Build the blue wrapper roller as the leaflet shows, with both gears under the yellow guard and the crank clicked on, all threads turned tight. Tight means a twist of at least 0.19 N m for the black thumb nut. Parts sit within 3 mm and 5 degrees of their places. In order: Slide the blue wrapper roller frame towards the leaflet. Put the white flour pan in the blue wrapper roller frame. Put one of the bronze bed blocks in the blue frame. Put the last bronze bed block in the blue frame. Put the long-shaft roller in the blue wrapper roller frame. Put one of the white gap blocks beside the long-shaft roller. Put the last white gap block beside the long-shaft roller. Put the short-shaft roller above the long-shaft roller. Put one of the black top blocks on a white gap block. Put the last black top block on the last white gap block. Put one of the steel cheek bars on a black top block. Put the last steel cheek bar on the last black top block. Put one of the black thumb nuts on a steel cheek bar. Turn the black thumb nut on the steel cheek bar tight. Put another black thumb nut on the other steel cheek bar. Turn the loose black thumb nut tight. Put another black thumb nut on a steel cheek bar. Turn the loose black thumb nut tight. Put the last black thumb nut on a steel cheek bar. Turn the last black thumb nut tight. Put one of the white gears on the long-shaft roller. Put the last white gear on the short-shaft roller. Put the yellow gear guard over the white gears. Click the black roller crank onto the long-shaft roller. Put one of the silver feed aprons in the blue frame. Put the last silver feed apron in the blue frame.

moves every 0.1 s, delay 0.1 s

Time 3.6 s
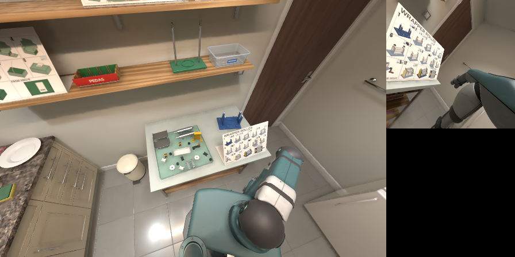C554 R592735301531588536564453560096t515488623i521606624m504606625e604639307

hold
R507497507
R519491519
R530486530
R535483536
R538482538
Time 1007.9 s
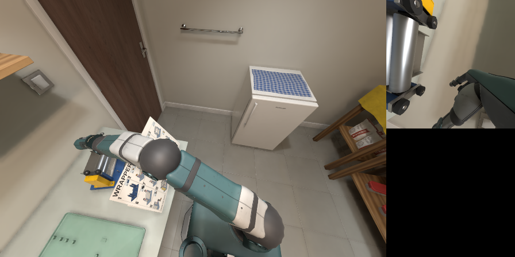C554 R361648337463551578409494460060t513492624i521599626m506535576e478579279

B493499499
B499499505
B501499515
B501499528
R499500498 B500499539
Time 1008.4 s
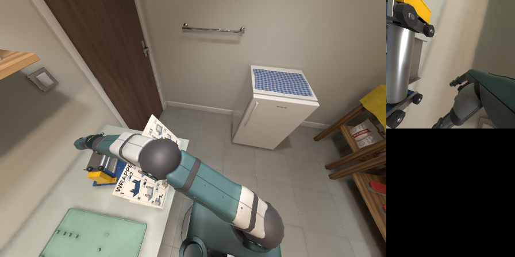C554 R361649337463551578409494460060t513492624i521599626m506535576e478579278

B500499548
R500500499 B500499557
B500499565
R500499499 B500499571
R500499499 B500499575
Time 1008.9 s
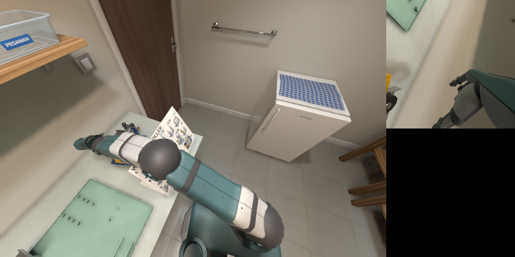C554 R360649337463551578409494460060t513492624i521599626m506535576e479579279

B500499580
R500500499 B500499582
B501499583
B501499582
B501499581
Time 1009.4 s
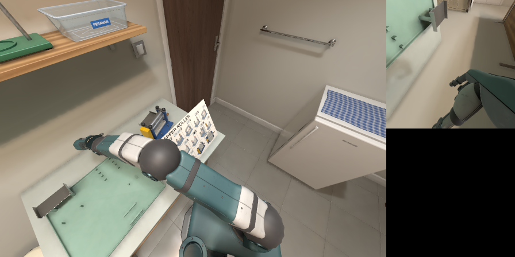C554 R360649337463551578409494460060t513492624i521599626m506535576e479579280

B500499577
B500499571
B500499563
R501499501 B501499555
B501499547
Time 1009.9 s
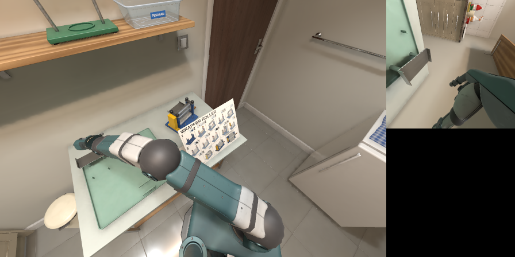C554 R360649337463551578409494460060t513492624i521599626m506535576e478579279

B501499538
B501499527
R501500500 B501499515
R502500502
hold
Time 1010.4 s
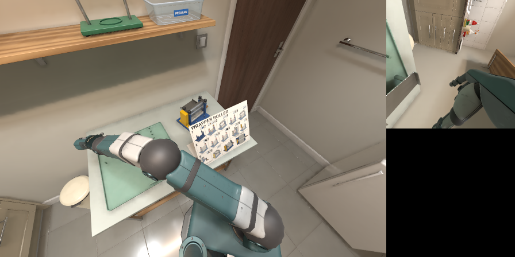C554 R361649337463551578409494460060t513492624i521599626m506535576e478579278

hold
hold
R498515507501500501500 B500500500
R495531515503501501500
R492544521503501501500
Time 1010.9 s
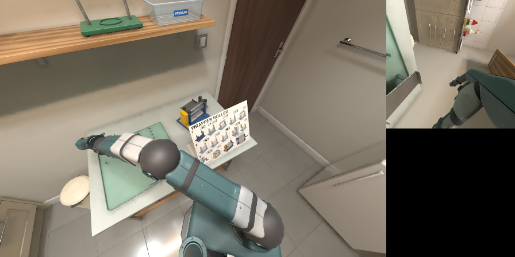C554 R360652339463550578408494460060t513492624i521599626m506535576e477581279

R490547522504501502500
R492543520504501502500
R494535516503501502500
R497520509
R499507503501500501500
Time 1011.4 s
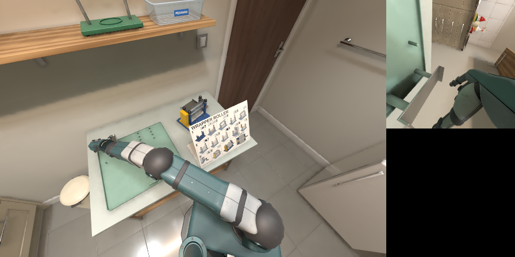C554 R356673349463545582408494462060t513492624i521599626m506535576e471603284

hold
R500499499
hold
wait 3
R501510499498500499500
R503519498497501499500
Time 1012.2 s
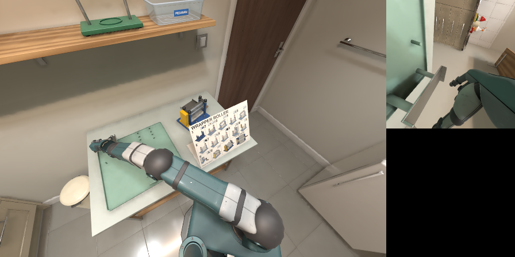C554 R356674350463544582408494462060t513492624i521599626m506535576e471606285

R502522498
R501518499
R500510499
hold
hold
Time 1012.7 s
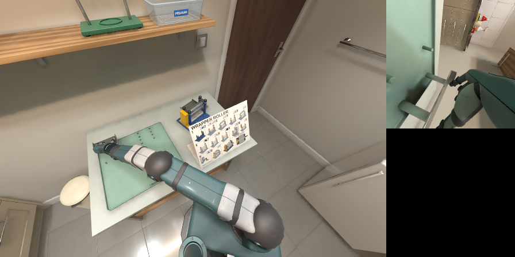C554 R357681349464546581408494462061t507491623i521599626m506535576e470611285

R500503499499500500500
hold
Rt504500500i500511496
Rt502488496i501513495
Rt501478491i501513495
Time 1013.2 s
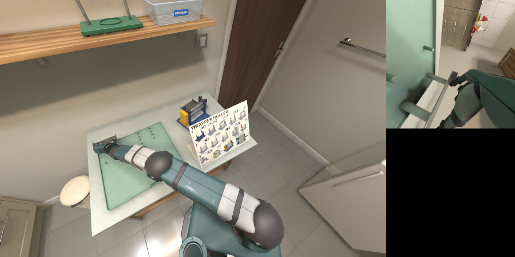C554 R357682349464546581407494463061t506491623i521601626m506535576e470611285

Rt502479491i501512495
Rt505484492i501510495
Rt503491494i501511494
Rt502498499
Rt501507505
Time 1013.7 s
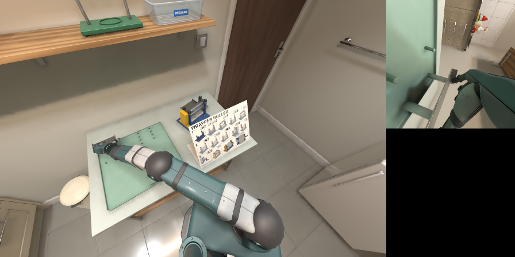C554 R357682349464547581407494463089t508468612i522611622m506535576e470611285

hold
hold
Rt501500500i501509495
Ri501509495
hold
Rt514506504i499493503
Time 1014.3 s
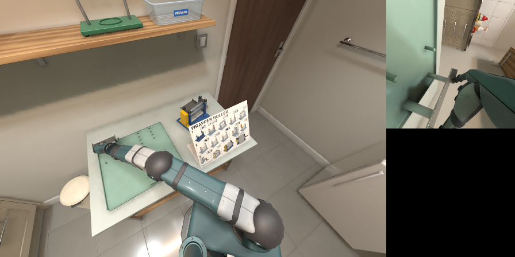C554 R357682349464547581407494463084t507474616i522613621m506535576e470611285

Rt520511506i498488505
Rt523510505i499489504
Rt523510504i499493502
hold
hold
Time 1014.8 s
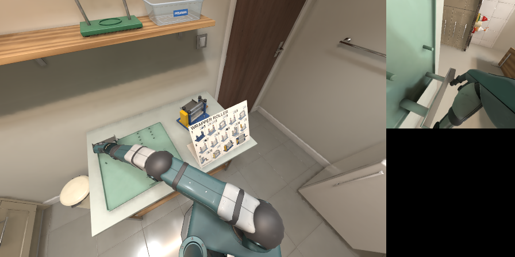C554 R356681349464546581408495462078t518475618i521601626m506535576e469611285

Rt514510504
Rt512510504
hold
hold
R499504500
R499503500
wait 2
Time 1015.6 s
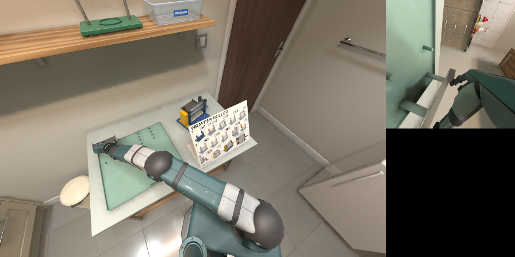C554 R356681349464546581408495462078t518474617i521600626m506535576e469610285

R499504499t511511505
hold
Rt512505502i500498500
Rt511515506i501500500
Rt509523508
Rt506524508i500502500
Rt505523507
Rt505519506
Rt509517505
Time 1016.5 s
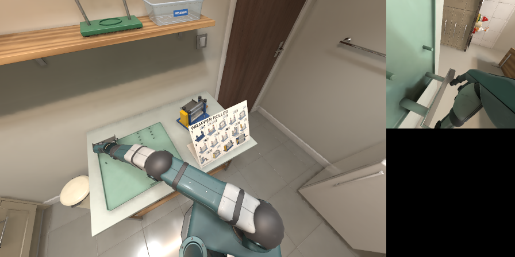C554 R357681349464546581408495462071t514481620i521601626m506535576e469610285

Rt516514504
Rt521509502
Rt522507501
Rt521507501
Rt521507501
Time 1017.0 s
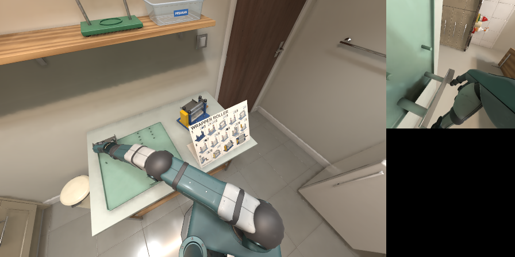C554 R357680350464546581408495462061t515492624i521601626m506535576e469610286

Rt521507500
hold
R499508498t521506500
R498507497
R498507497
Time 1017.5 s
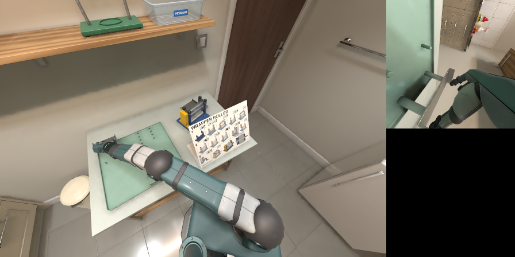C554 R357679350464546581408495462061t519492624i521601626m506535576e470610286

hold
Rt516507500
Rt514507500
Rt510506501
Rt508507501
Rt507508501
Rt508508501
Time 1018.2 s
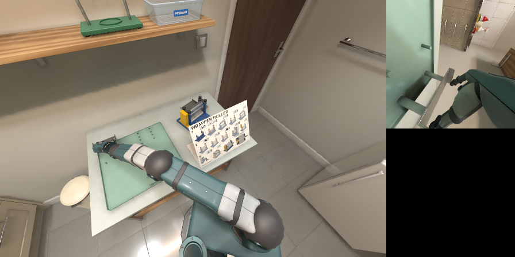C554 R357680350465546581408495462060t518493624i521601626m506535576e470610286

Rt510508501
Rt512508501
Rt514508501
Rt515508501
Rt514508501
Rt513508502
Rt512508502
Rt511508502
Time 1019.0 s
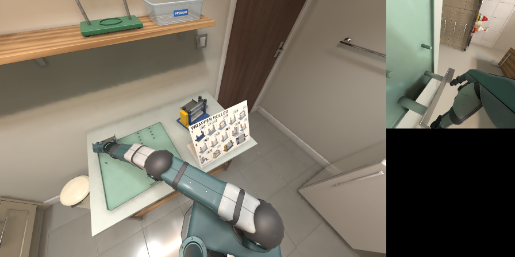C554 R357680350464546581407495462059t517494625i521601626m506535576e470610286

Rt512508501
Rt512507501
R498504497t513505500
hold
R498504498t513505500
hold
Rt511507501
Rt509508501
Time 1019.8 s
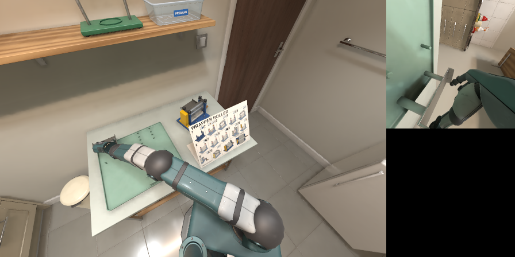C554 R357679350464546581407495462060t519492624i521601626m506535576e470609286

R499505497t508509502
Rt506508502
Rt508507501
Rt508504501
Rt509503500
Rt510502500
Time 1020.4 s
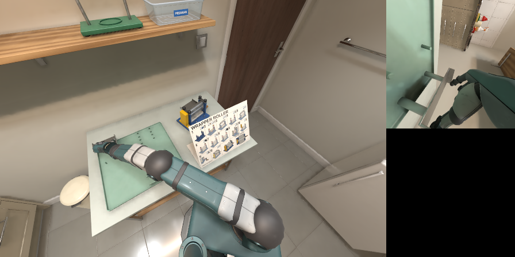C554 R357680349464546581407494462060t517492624i521601626m506535576e470609285

Rt511502500
hold
Rt511505501
Rt510506502
Rt510507502
hold
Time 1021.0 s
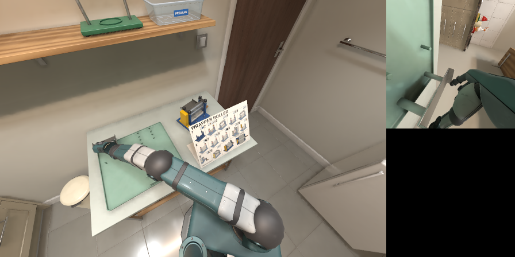C554 R357680349464546581408494462061t519491624i521601626m506535576e470609285

hold
R499502499t510506501
R499501499t510505501
Rt508504501
R499501499t505503500
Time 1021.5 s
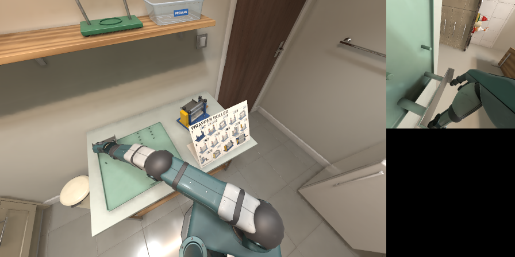C554 R357680349464546581408494462061t522492624i521601626m506535576e470609285

Rt503503500
Rt505507499
Rt501510500
Rt498511500
Rt495511501
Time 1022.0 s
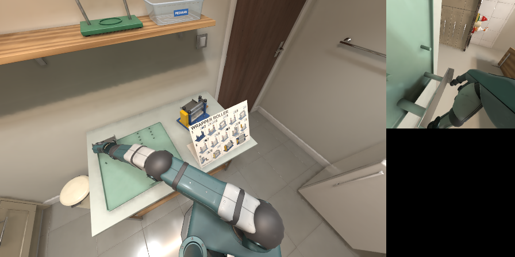C554 R357680349464546581408494462061t521491623i521601626m506535576e470609285

Rt496510502
hold
Rt500508503
Rt502507502
Rt505505501
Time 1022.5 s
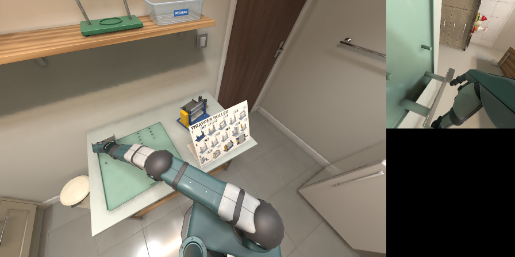C554 R357680349464547581407494463057t516496625i521601626m506535576e470609285

Rt503496500
Rt500493499
Rt498494499
hold
hold
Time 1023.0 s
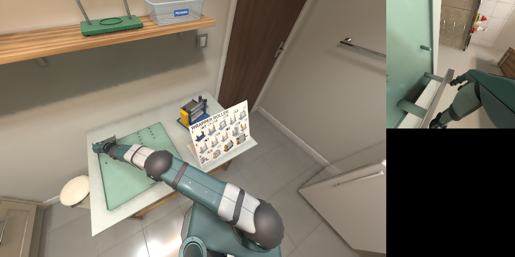C554 R357680349464547581407494463057t519495625i521601626m506535576e470610285

hold
R500494500
R501487500
R501483500
R501485500
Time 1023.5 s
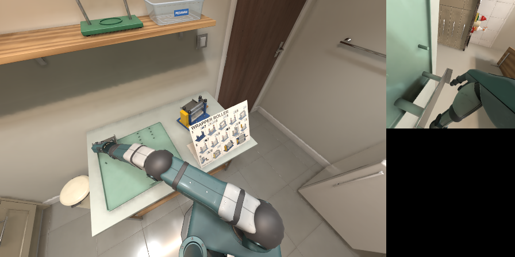C554 R357678349464547581407493463059t518494625i521601626m506535576e470607285

R500491500
hold
hold
hold
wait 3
R500501501496501498500
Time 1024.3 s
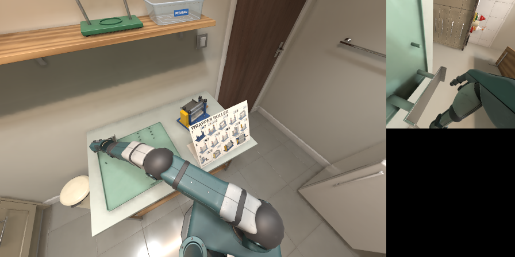C554 R357674349464547581407494463059t518494625i521601626m506535576e471604285

R499503502492502495500
R497504502488504494500
R497506502487505494500
R498508502489504494500
R499511501492503496500
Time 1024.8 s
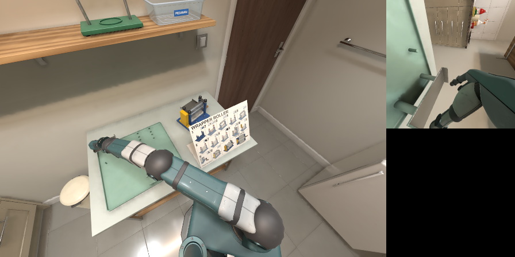C554 R356677350473563573405496469059t518494625i521601626m506535576e470608285

R499513500495502498500
R500514500
R500509500
hold
Rt501499500
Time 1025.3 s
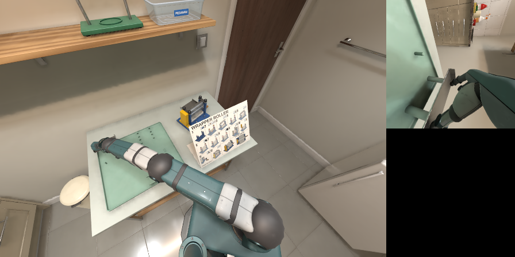C554 R356682350477567570404497471059t518494625i521601626m506535576e470617286

Rt501499499
Rt503492498i501509497
Rt505482493i502516493
Rt506476489i502516493
Rt505477489i501512494
Rt504480490i501510495
